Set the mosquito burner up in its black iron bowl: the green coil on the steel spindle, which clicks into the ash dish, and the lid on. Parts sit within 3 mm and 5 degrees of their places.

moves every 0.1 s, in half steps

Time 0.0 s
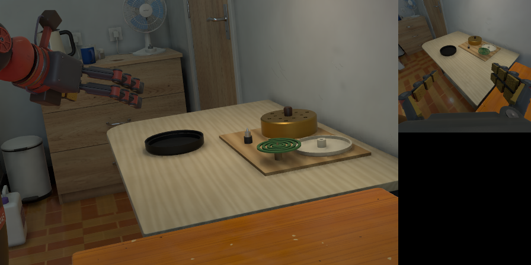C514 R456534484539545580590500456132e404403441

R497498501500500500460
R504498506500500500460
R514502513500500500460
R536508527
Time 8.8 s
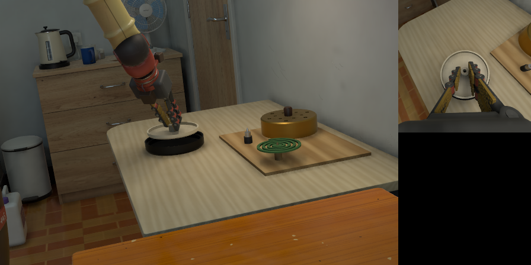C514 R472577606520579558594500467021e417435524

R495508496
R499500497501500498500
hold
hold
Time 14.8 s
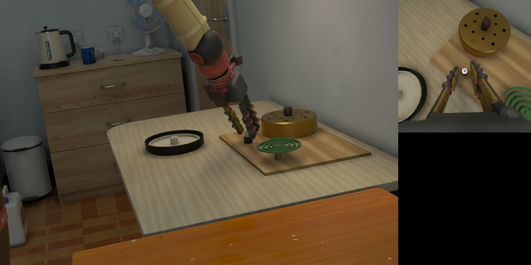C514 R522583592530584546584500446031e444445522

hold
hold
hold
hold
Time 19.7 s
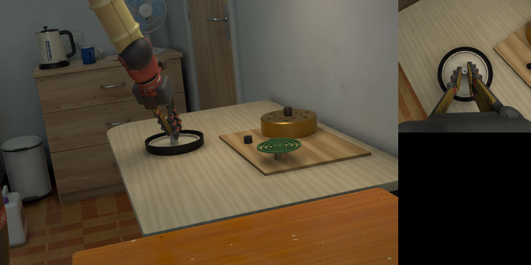C514 R472583606518583552594500467014e420437529

hold
hold
R499500497
R497494497
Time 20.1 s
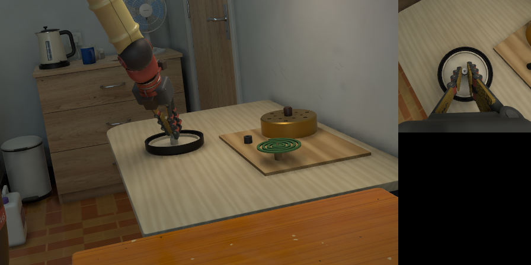C514 R472583606518583552594500467014e420437529

R497490497
R496484498
R498484499
hold
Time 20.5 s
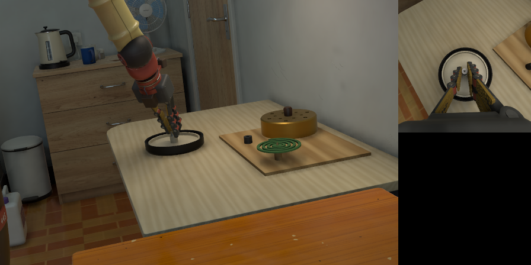C514 R472581607518583552594500467014e419436529

R497496497
hold
hold
hold
R499498497
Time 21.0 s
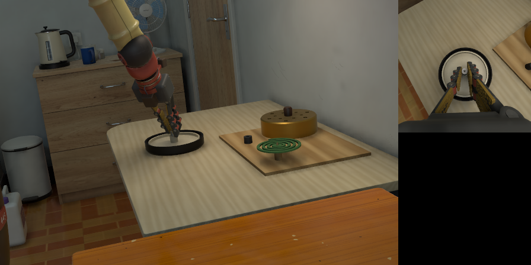C514 R472581606518584552594500467014e419436529

R499502497
R499504497
R497504497500500500516
hold
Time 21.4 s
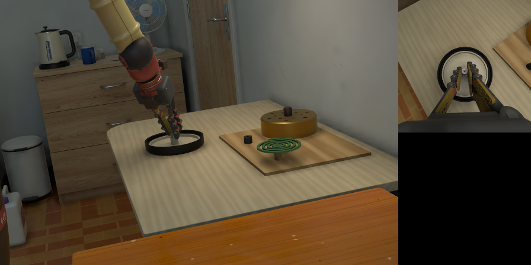C514 R472582606518584552594500467014e420437529

hold
hold
R498496499
hold
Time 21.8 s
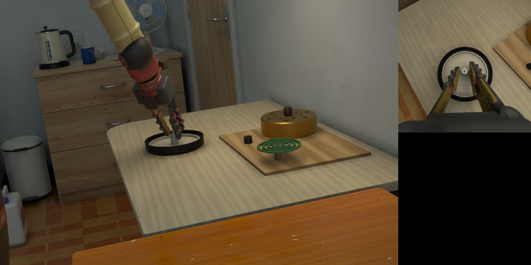C514 R472582606518584552594500467030e420437529

hold
hold
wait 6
R499486497
R499470497501500498540
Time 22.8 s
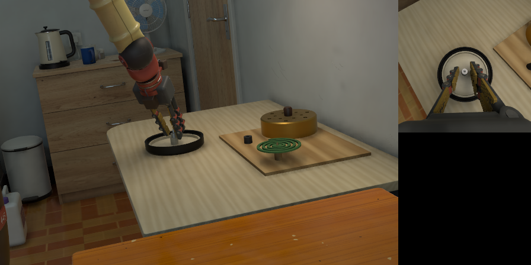C514 R472582606518584552594500467030e420436529

R505446493501500498540
R515430485500500500540
R543434462500506500540
R569452439502512501540
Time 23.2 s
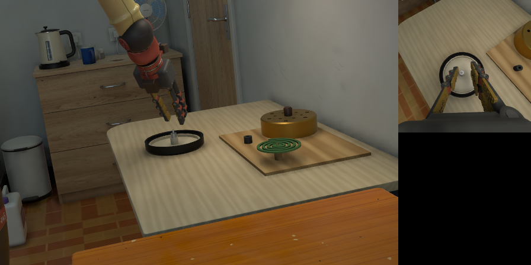C514 R474572605519583552594500467034e420427525

R586474424503518499540
R591482422503520499540
R589492421501520498540
R589494421502520496540
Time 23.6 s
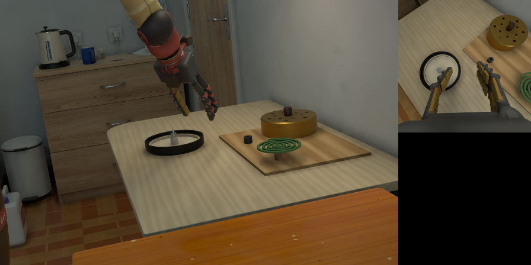C514 R494567589526583550589500454072e427425517

R589496421502522496540
R589496421503522497540
R589496421503522497537
R589498421502522496500
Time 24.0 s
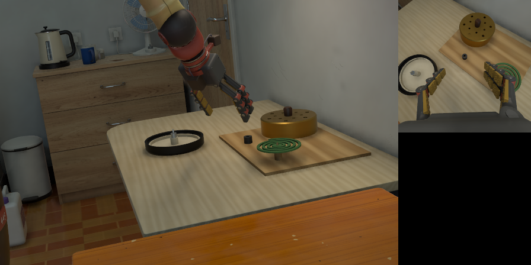C514 R513567573534581548581500442107e434428509

R589500423502522496500
R588506425501520498500
R578518432501516498500
R567526442501512498500
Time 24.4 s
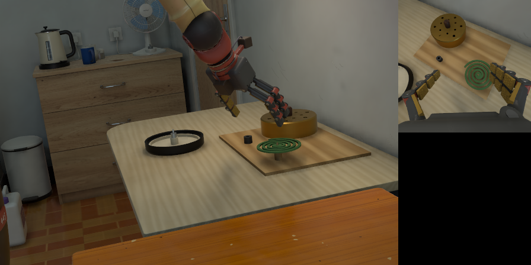C514 R528568560540580544574500432127e442432502

R542534459
R526532476
R507524488
R500512496
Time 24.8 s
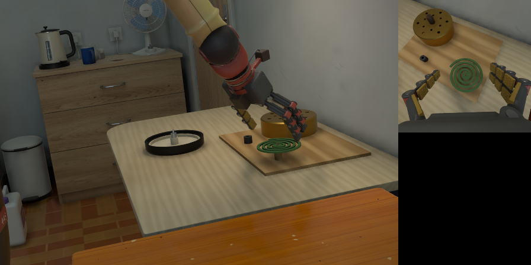C514 R537576553542580543571500430127e447439500

hold
R496498498
hold
hold
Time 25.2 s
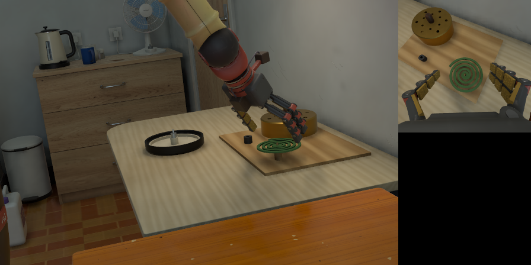C514 R537577553542580542571500430127e447439500

hold
hold
R496506498
R497516497
R497532497
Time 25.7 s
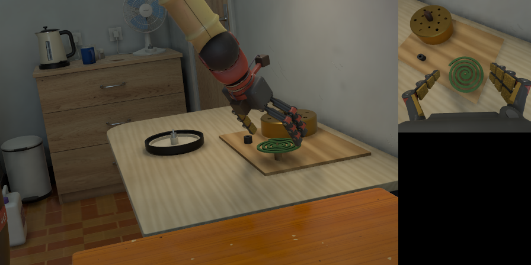C514 R537579553542580542571500429127e447441500

R499536497
R496532498
R496518498
hold
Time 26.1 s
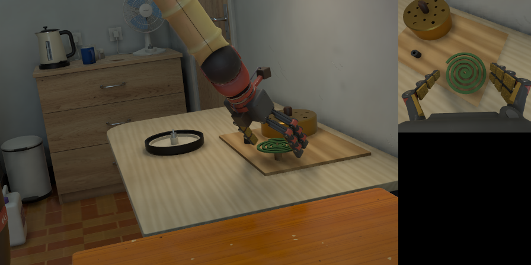C514 R537586553542580542571500430127e448447500

hold
R499496497
R499498497500500500478
hold
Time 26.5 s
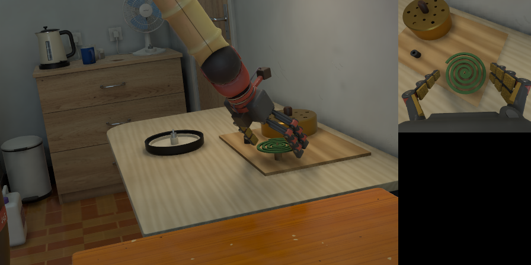C514 R538586553542580542571500430127e449447500

R496496498
hold
hold
hold
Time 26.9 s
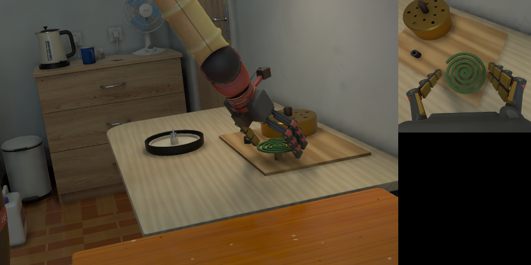C514 R538585553542580542571500430116e448447500

hold
hold
hold
hold
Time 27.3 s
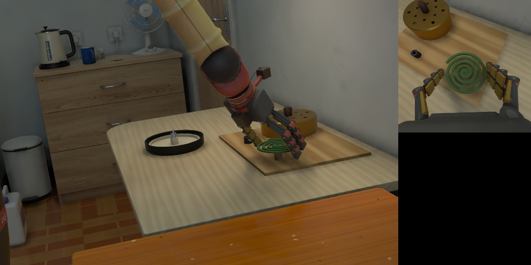C514 R537585553542580542571500430110e448447501

R497498497501500498495
hold
hold
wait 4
R498488499
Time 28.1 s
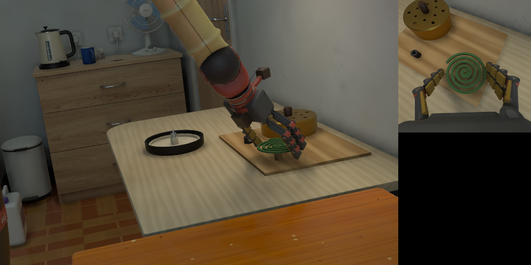C514 R538585553543580543571499430110e448447500

R496476498
R495458502
R488448508
R466442527500496500500
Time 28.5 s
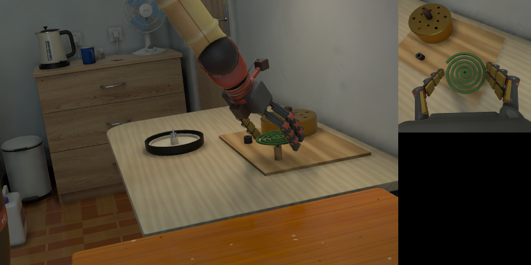C514 R537579553543580543571499429110e446442500

R440446546499490502500
R422456564500484500500
R414472571502480501500
R409488573502480501500
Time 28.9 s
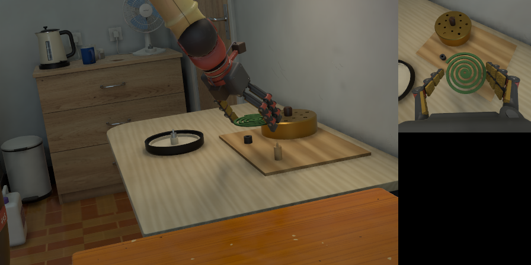C514 R525571563540580545576499435110e438433505

R410494574502480501500
R408496575500480500500
R408496575500478500500
R406496574502478501500
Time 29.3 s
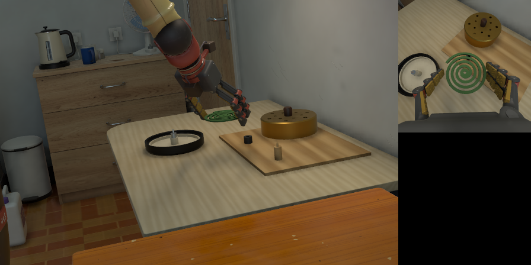C514 R505570580533580551585499447110e430431511

R407498572501478503500
R409500573501480503500
R411502572500480500500
R413510569502482501500
